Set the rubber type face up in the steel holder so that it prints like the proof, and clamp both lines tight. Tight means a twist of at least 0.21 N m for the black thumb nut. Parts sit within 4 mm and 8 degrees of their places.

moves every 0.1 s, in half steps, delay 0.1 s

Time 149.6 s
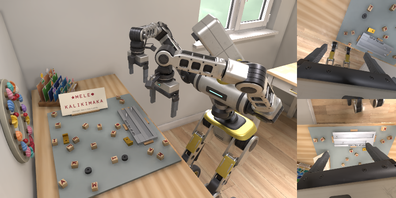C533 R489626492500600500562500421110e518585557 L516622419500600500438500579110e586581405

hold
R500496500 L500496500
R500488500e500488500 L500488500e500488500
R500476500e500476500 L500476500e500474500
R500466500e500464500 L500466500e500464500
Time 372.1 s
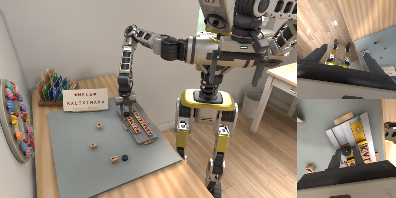C533 R471684491500600500594500534034e481587550 L564576387500600500401500516110e625535423

R500500500500412500500e480470481
R500500500500408500500
R500500500500406500500
R500500500500406502500
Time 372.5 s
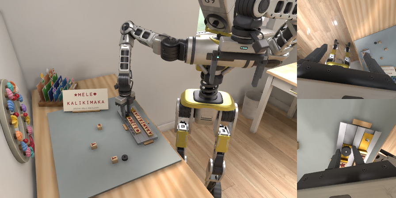C533 R471684491500600500554500584034e476581546 L564576387500600500401500516110e625535423

R500500500500406502500
R500500500500414500500e486480480
R500500500500424500500
R500500500500446500500
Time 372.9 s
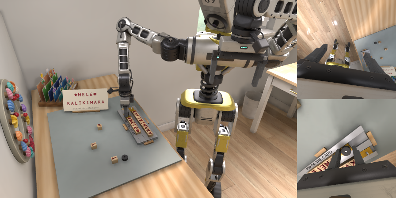C533 R471684491500600500490500600034e472575540 L564576387500600500401500516110e625535423

R500500500500476500500
hold
R500500500500500500500
R500500500500500500466
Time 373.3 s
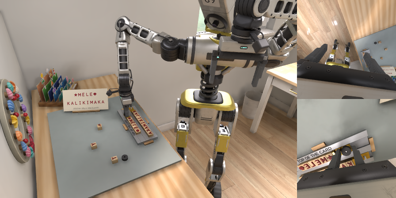C533 R471684491500600500473500596034e471574538 L564576387500600500401500516110e625535423

hold
hold
hold
R498500502500518500500
R498500502500550500500
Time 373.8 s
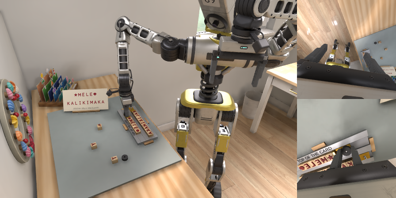C533 R471684491500600500473500596027e471574538 L564576387500600500401500516110e625535423

R500500502500564500500
R500500502500558500500
R498500502500540500500
R498500502
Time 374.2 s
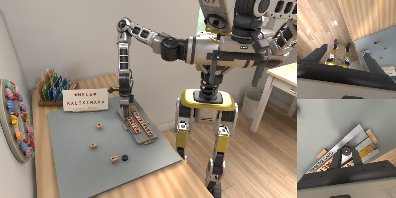C533 R471684491500600500510501600029e473576541 L564576387500600500401500516110e625535423

R500500502
hold
hold
R500500502502524500500
R500500502502544500500e509516513
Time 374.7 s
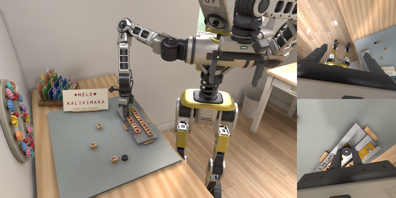C533 R471684491500600499517501598028e473577542 L564576387500600500401500516110e625535423

R500500502500544500500
R500500502500532500500
R500500502500518500500
hold
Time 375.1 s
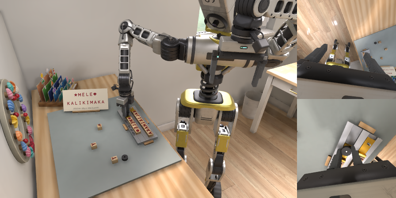C533 R471684491500600500544500590028e475579544 L564576387500600500401500516110e625535423

hold
R500500502500532498500
R500500502500562498500
R500500502500562500500e518524519
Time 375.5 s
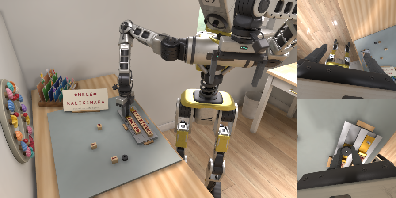C533 R471684491500600500555500583027e476580545 L564576387500600500401500516110e625535423

R500500502500550500500
R500500502500528500500
hold
hold
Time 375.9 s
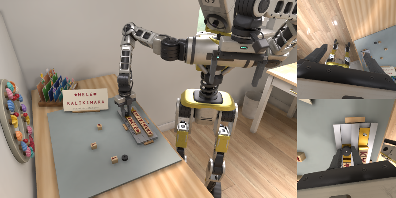C533 R471684491500600499580501560028e478584548 L564576387500600500401500516110e625535423

R500500500500522500500
R500500500500540500500
R502500500500538500500
R502500500500528500500
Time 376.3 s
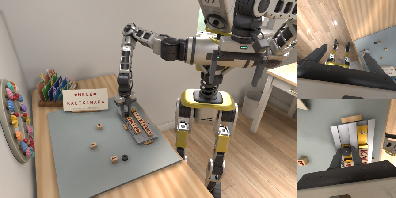C533 R471684491500600500588501547029e479585549 L564576387500600500401500516110e625535423

R500500500500516500500
hold
R500500502
hold
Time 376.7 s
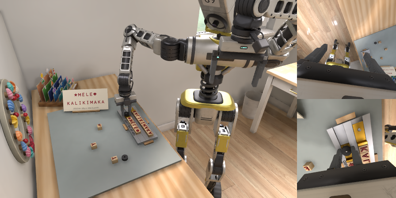C533 R471684491500600500594501535027e480587549 L564576387500600500401500516110e625535423

R500500502500500500510
R500500502500500500507
hold
hold
R500500498500494500500
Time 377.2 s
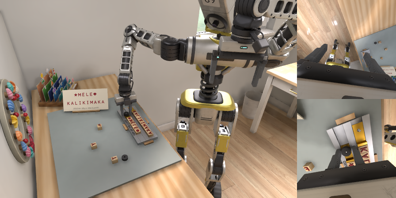C533 R471684491500600500594500535034e480586550 L564576387500600500401500516110e625535423

R500500498500466500500
R500500500500436500500e485478487
R500500500500418500500
R500500500500410500500
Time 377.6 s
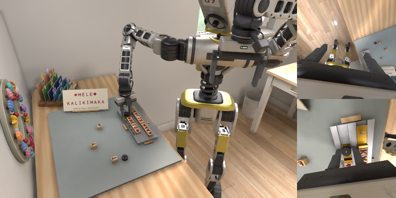C533 R471684491500600500582500557034e478584548 L564576387500600500401500516110e625535423

R500500500500406500500e479472476
R500500500500406500500
R500500500500406502500
R498500500500408502500
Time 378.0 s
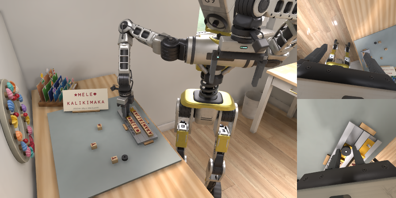C533 R471684491500600500528500596034e474578543 L564576387500600500401500516110e625535423

R500500500500420500500e488482482
R500500498500434500500
R500500500500462500500
R500500500500486500500
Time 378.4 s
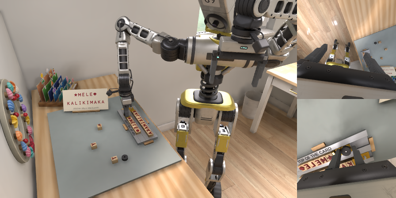C533 R471684491500600500468500595034e471573538 L564576387500600500401500516110e625535423

hold
R500500500500500500466
hold
hold
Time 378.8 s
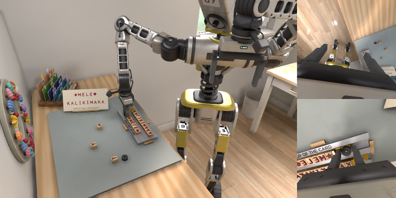C533 R471684491500600500462500593033e470573537 L564576387500600500401500516110e625535423

hold
R500500502500506500500
R500500502500534500500
R500500502500560500500
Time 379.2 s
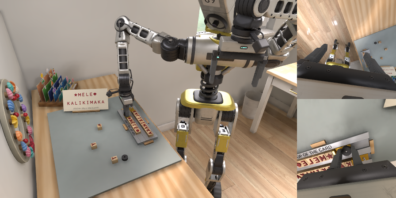C533 R471684491500600500467500594028e470573537 L564576387500600500401500516110e625535423

R498500500500562500500
R496500501500550500500
R498500502500530500500
hold
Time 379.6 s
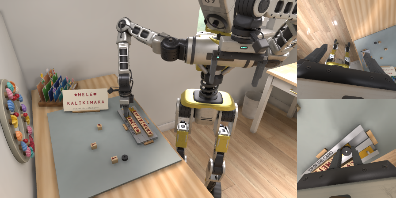C533 R471684491500600500505500600028e472576540 L564576387500600500401500516110e625535423

hold
R500500502502520500500
R500500502502538500500
R500500502500538500500
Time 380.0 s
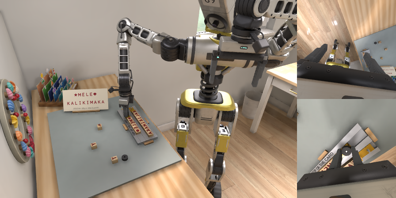C533 R471684491500600500516500599029e473576541 L564576387500600500401500516110e625535423

R500500502500528500500e511512516
R498500502500516500500
hold
hold
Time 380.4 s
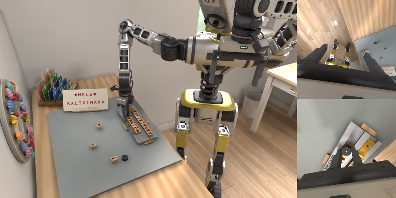C533 R471684491500600500533500594028e474579543 L564576387500600500401500516110e625535423

R500500502500530500500
R500500502500556500500
R500500502500556500500
R500500502500542500500
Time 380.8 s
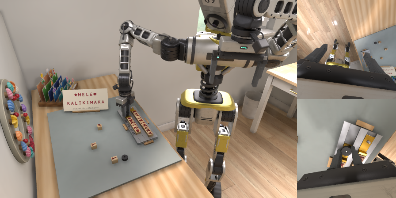C533 R471684491500600499556501583027e476580545 L564576387500600500401500516110e625535423

R500500502500526500500
hold
hold
R500500502502522498500
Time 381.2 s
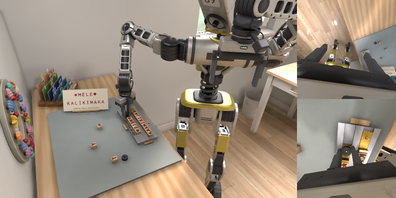C533 R471684491499600499568501574027e477582546 L564576387500600500401500516110e625535423

R500500502502540498500
R500500502500532500500
hold
R502500500
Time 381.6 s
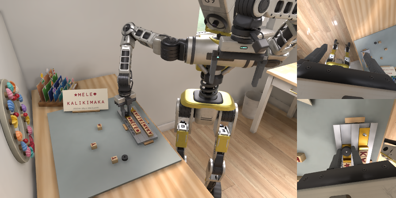C533 R471684491500600500580500559028e478583547 L564576387500600500401500516110e625535423

hold
R502500500500504500500
R502500500500522500500
R502500500500542500500e512520512
R500500500500542500500
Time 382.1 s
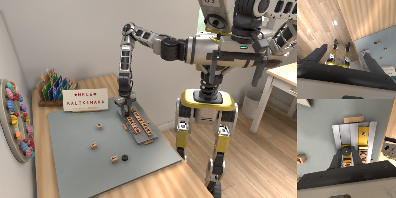C533 R471684491500600500584500554028e478584548 L564576387500600500401500516110e625535423

R500500502500532500500
R500500502500518500500
hold
hold
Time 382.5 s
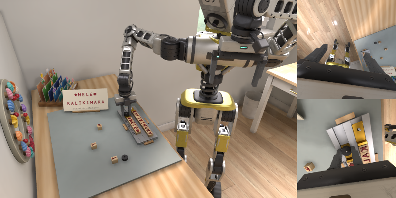C533 R471684491499600500595501532028e480587550 L564576387500600500401500516110e625535423

R500500500500500498510
R500500500500500500507
R500500500500500500500
hold
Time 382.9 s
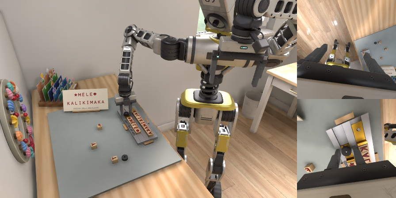C533 R471684491500600500595500532035e480587550 L564576387500600500401500516110e625535423

R498500500500494500500
R500500500500466500500
R500500500500436500500
R500500500500416500500e482474483
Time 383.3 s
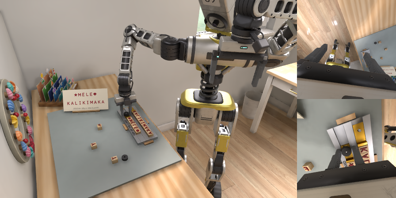C533 R471684491500600500591500541034e479586549 L564576387500600500401500516110e625535423

R500500500500410500500
R500500498500408500500
R500498498500406500500
R500500500500406500500
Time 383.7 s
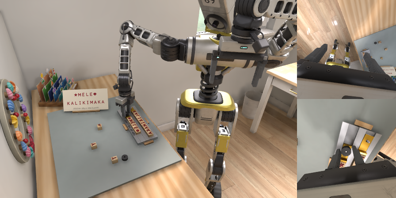C533 R471684491500600500547500588034e475580544 L564576387500600500401500516110e625535423

R500500500498408500500
R498500500498418500500e488482482
R500500500500434502500
R500500500500462502500
